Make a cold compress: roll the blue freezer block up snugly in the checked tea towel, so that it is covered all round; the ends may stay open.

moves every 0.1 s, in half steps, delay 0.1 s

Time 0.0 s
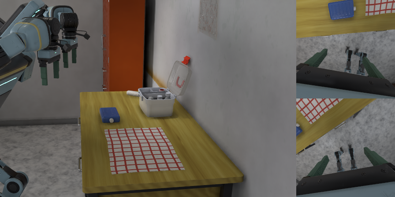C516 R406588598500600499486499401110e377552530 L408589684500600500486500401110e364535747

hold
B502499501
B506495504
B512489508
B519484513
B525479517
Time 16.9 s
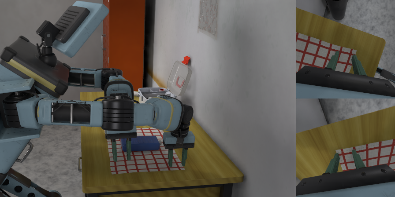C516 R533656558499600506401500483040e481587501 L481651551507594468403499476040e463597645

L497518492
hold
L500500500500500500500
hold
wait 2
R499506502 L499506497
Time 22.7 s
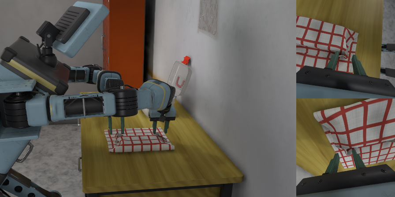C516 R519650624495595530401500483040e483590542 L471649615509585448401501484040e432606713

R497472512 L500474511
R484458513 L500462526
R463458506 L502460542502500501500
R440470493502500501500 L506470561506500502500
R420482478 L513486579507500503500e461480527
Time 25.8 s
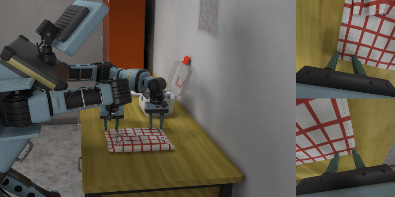C516 R462659652494594534402500482040e476586560 L516659659501600493401500483040e447600698

R504508500500500500490 L496510498500500500490
R506508500500500500490 L494510500499500502490
R508508501498500499492 L494508500499500502492
R508508501498500499490 L494508500500500500490
R506506500498500499490 L494508500500500500490
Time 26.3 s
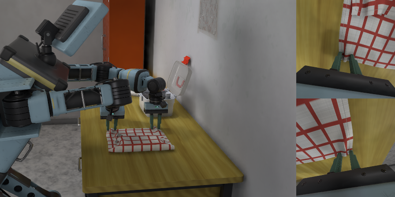C516 R463659652494594534402500482023e476587560 L515659659501600493401500483023e446600698

R506506500500500500491 L493508501499500502490
R506506500500500500496 L494508500499500502496
R508508501500500500495 L494508500500500500495
R508506501 L494508500
L494508500
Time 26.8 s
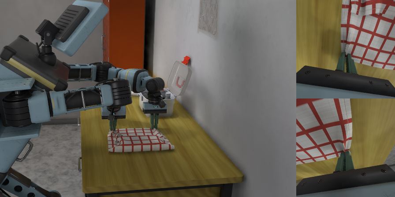C516 R464659652494594534402500482003e476587560 L514659659502600493401501483006e445600699

R504506500
hold
hold
hold
R505486489 L501488492
R506464479 L501468481497498503500
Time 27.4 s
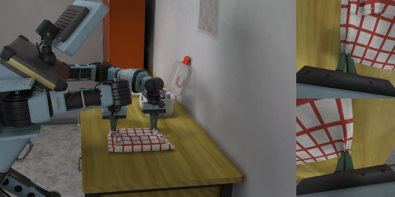C516 R465659652494594534402500482002e476587560 L513659659502600493401501483006e445600700

R506440468503502499500 L507442466495498502500
R507430457504502500500 L508432458496500500500
R509432445506500502500 L510430448494500500500
R512438438506500502500 L511438440492500499500
R514444434506500502500 L512444434492500499500
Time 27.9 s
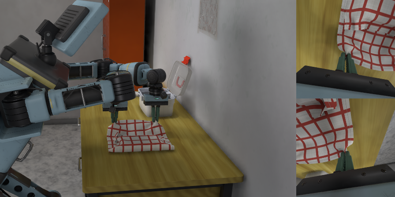C516 R467644642494593537401500483002e480578547 L515645649501599489402499483006e448595696

R513448430506500502500 L511448431492500499500
R514462424506500502500 L515458426492500499500e524478458
R514474417506500500500e502492406 L515472420492500499500
R515484415506500500500e497496402 L515482415492500499500
R515490415506498502500e493506400 L516488414490500498500
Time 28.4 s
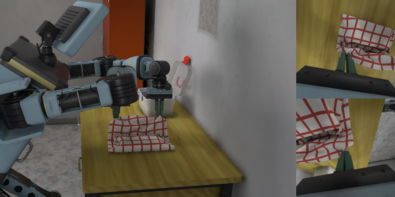C516 R470633623493590543401501483002e482574523 L518633630502598482401499483006e455590685

R514506417506498502500e490518403 L517508416491500496500
R515524420506500502500e486528406 L515526420493500497500
R516536422506500502500e482534411 L514536424492500499500
R515542426506500502500e480536416 L512542427490500498500
R510550437506500500500 L510552437492500499500
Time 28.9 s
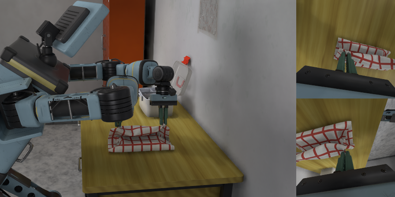C516 R474635600492587548401500483002e479579497 L522636608503597474401499483006e460592670

R508556449504500500500 L509556452494500498500
R505550465502500501500 L506546468496500498500
R503536482 L503536482
R503520493 L501518492498500499500
R501508498500500500500 L501506498
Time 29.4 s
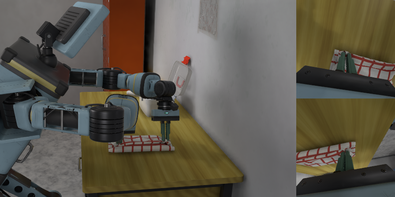C516 R476648588491585551401500483002e474588485 L524648596504595470401499483006e462600662

hold
hold
R501500498500500500538 L500500500500500500534
hold
hold
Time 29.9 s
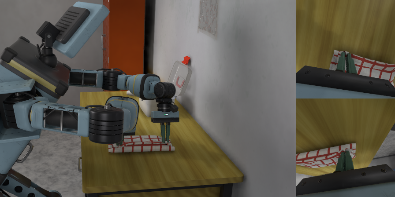C516 R476649588491585551401500483005e474589484 L524649596504595469401499483012e462600662

hold
hold
hold
R500496500 L500496500
R500476494 L502478494
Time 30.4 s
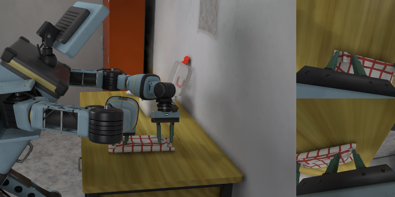C516 R476649588491585551401500483040e474589484 L524649596504595469401499483040e462600662

R503454488 L503456486e502472486
R505444483 L503442482e504462480
R502446484 L502444484
R500466489 L502468490
L500488496
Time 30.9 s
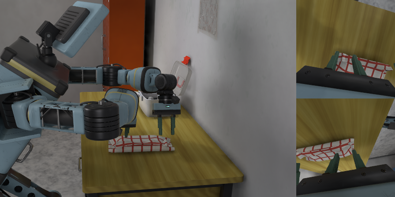C516 R477638585491585551401500483040e471584481 L525638593504595469401499483040e463594658

hold
hold
hold
R517504518494500500539 L500492522
R534508540488500497500e532484560 L497484544
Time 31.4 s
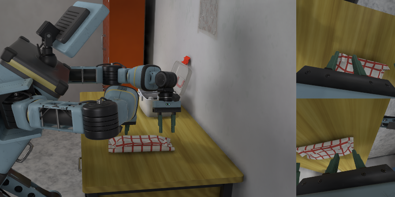C516 R477636584491585551401500483040e471583480 L525636592504595469401499483040e463593657

R547512560482500497500e538474591 L496476569
R558514571476500495500 L494472584
R564514576474500496500 L493470592500498500500
R564516576474500496500 L488468594500498500540e476486575
R547534565481500494500 L473474593500500500540e469490580
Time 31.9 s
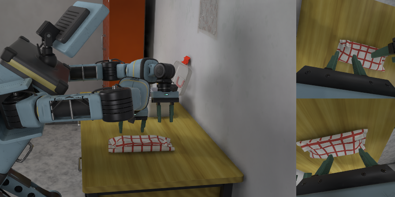C516 R490639600493593535402499483079e481579505 L523630611505595469402499482040e460591673

R524550547489500495500 L458480589500502500540e460496587
R512544513 L448486585500500500540e453500589
R509528484 L445488583500500500537e452502582
R509512463 L446488580e445502577
R510504450 L450490575e448502565
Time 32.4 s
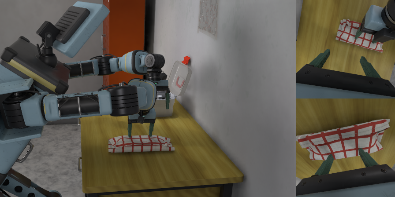C516 R497649608495597526402500482079e484582520 L513625635506595469402500482102e448590696

R509500445 L458492561e459500548
R508502447 L469494544
R510506450 L484496524
R509510456
R505524465
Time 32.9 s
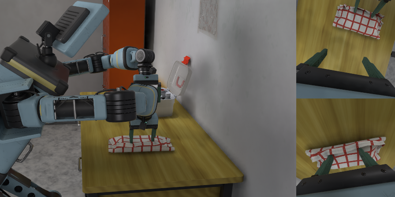C516 R500650594496596526402500483079e482582507 L503623649506595469402501483110e438590708

R504530474
R506518470
R505498461
R496466451 L500500500
R483440446502500501531e476466443
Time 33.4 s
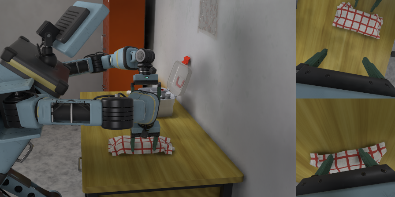C516 R501654585495596526402500483079e480585499 L503623649506595469402500483110e438590708

R468422450
R457414457504500502500
R453414461504500502500
R456418465504500502500
R465434470
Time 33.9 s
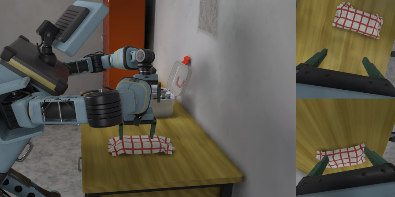C516 R493634572495596529402501483110e472576484 L503623649506595469402500483110e438590708

R474452479501500503500e477480476
R487474490e487486488
hold
R500498500
hold
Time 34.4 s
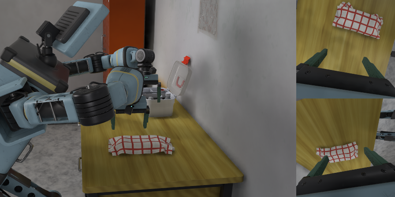C516 R487623568495595530401500483110e467572478 L503623649506595469402500483110e438590708

hold
hold
hold
hold
hold
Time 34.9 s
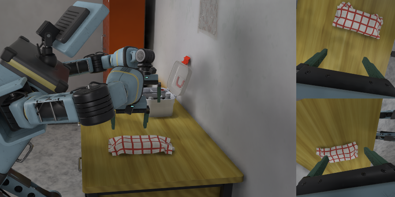C516 R487623568494595530401500483110e467572478 L503623649506595469402500483110e438590708

hold
hold
hold
hold
hold
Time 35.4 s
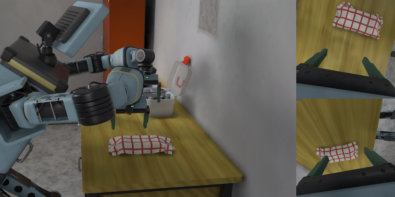C516 R487623568494595530401500483110e467572478 L503623649506595469402500483110e438590708

done
